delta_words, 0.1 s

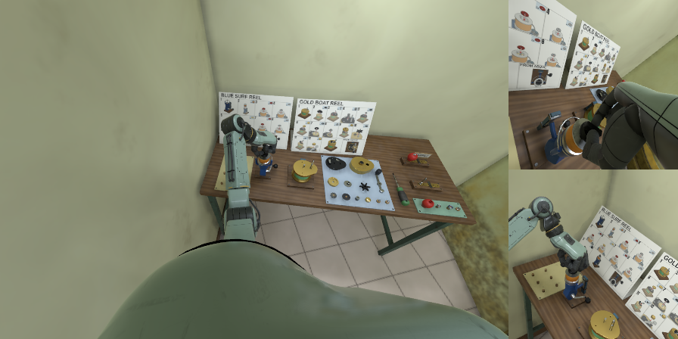R 52 688 604, 12 99 -6, 89 -8 44, 1, tips 22 41 128, 25 68 130, 8 54 76, -13 51 68. Camera 884, 0 80 60, 100 0 0

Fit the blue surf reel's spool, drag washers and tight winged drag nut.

R up 2 tipaway 0 open 1t500499500i500501500m500500500r500500500
